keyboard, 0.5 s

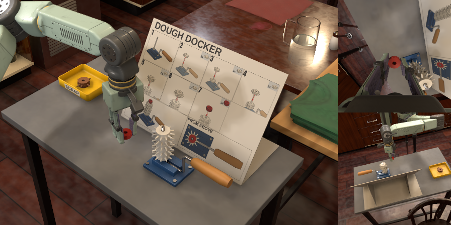R -98 790 878, 0 100 0, 87 0 50, 28. Camera 1723, 1 64 77, 100 -1 0

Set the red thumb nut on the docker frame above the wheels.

> d36 r65 s3 q19 x5
